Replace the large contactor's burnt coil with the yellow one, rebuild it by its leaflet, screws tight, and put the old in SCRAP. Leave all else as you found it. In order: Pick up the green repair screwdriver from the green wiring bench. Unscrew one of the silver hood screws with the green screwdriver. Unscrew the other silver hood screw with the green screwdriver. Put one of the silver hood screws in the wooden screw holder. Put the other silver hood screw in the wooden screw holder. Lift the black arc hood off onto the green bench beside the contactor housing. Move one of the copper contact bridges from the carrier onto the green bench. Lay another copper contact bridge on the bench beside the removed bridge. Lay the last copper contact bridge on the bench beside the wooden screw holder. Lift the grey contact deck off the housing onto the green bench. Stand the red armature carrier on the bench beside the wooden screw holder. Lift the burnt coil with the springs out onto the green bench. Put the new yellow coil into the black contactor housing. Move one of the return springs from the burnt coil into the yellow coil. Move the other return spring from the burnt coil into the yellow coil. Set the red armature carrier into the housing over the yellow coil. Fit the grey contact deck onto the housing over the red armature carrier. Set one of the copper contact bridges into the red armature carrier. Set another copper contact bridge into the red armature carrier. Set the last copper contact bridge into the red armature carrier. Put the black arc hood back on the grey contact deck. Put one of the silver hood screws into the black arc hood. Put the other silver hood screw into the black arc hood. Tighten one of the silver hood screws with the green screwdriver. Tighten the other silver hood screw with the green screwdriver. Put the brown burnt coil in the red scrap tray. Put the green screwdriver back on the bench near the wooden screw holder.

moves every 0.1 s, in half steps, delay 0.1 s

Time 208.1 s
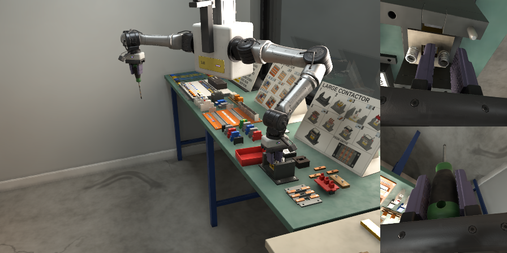C524 R414615700500600500408500539032e399580780 L568677546500600500403500474024e620589592

L500466500
L507444495500500500540
L522432484500500500540
L542440470502500501540
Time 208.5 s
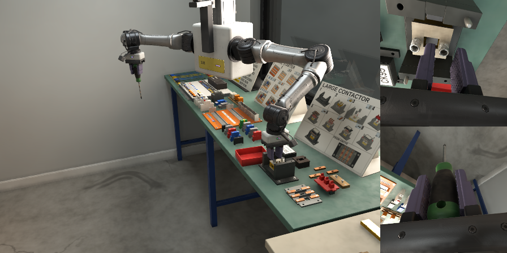C524 R414615700500600500408500539032e399580780 L570667545500600500403500474025e624586595

L567462454502500501540
L584486442500500500532
L589502440
L589516440
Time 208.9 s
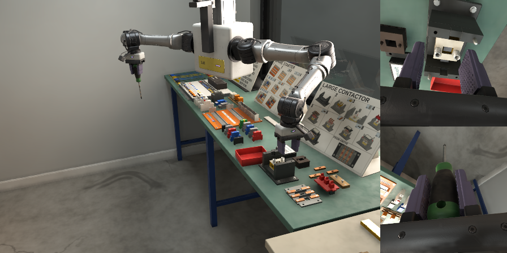C524 R414615700500600500408500539032e399580780 L583662535500600500403500474057e626585597

L587526441
L581534443
L574542448
L557546460
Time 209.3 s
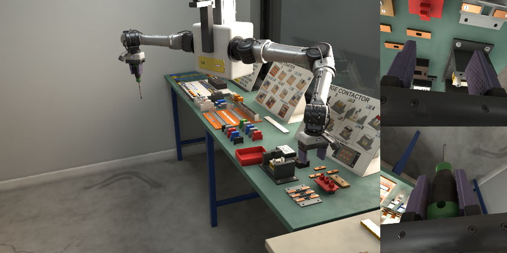C524 R414615700500600500408500539032e399580780 L603669520499600501403500474066e621588592

L535544475
L517532489
L506516497
hold
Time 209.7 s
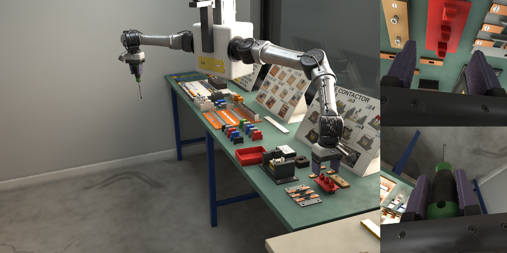C524 R414615700500600500408500539032e399580780 L608675517500600500403500474066e616592589

hold
hold
L502514488500498500500
L505526478
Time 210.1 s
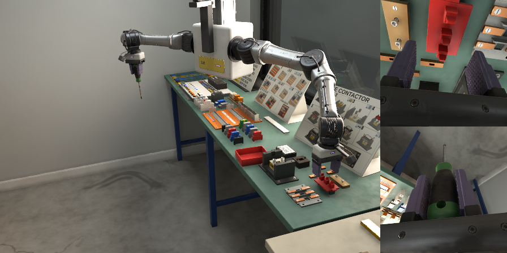C524 R414615700500600500408500539032e399580780 L609676516500600500404500474066e615593588

L502538483500498500500
L503544495
L502542501
L500534500
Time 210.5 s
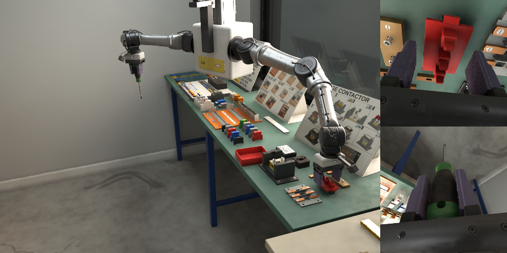C524 R414615700500600500408500539032e399580780 L609685514500600500404500473066e609599585

L498520499
hold
hold
L500500500500500500460
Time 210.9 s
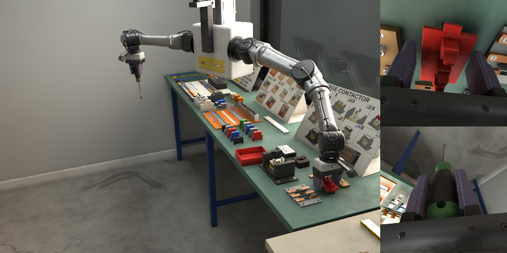C524 R414615700500600500408500539032e399580780 L609688514500600500404500473066e608600584

L500500500500500500460
L500500500500500500460
L500500500500500500460
L500500500500500500460
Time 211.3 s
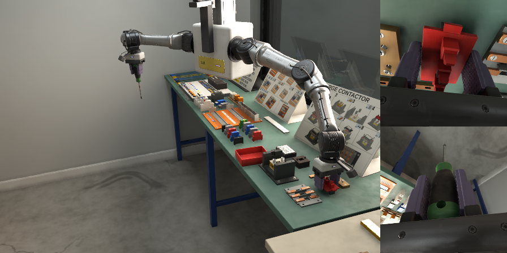C524 R414615700500600500408500539032e399580780 L609688514500600500404500473052e608600584

L500500500500500500490
L500500500500500500490
L500500500500500500490
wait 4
L497476501
L492452507
L479432518
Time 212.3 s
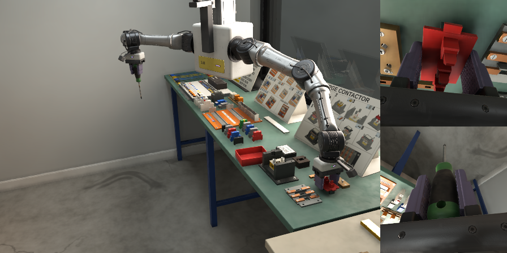C524 R414615700500600500408500539032e399580780 L608683515500600500404500473051e611597586

L462424534
L444428548
Re499500502 L432440557e549472541
L425452562
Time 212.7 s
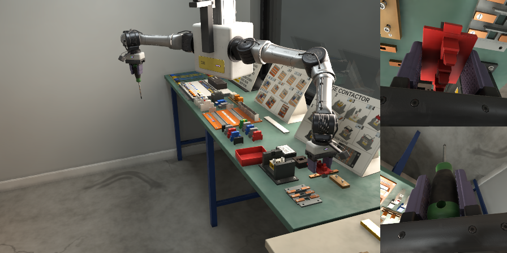C524 R414615700500600500408500539032e399580780 L599669522500600500404500473051e623587594

L423462566502502501500
L421472570
L419482569
L423498566
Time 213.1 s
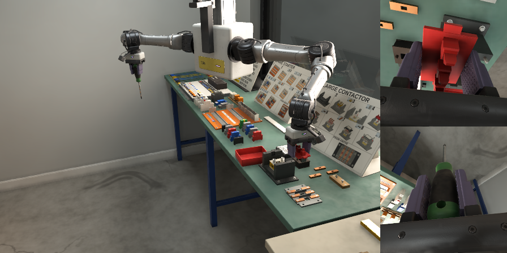C524 R414615700500600500408500539032e399580780 L583662537500600500404500474051e628584599

L431514559
L457528536
L485534512
L499522502
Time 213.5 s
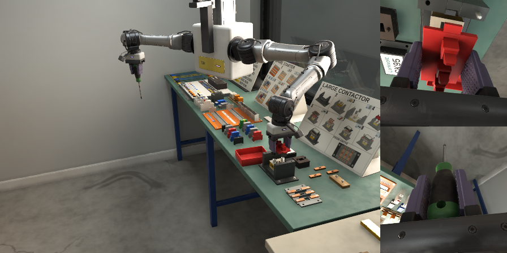C524 R414615700500600500408500539032e399580780 L572666547500600500404500474051e626585597

hold
L500500500
hold
hold
L499506497
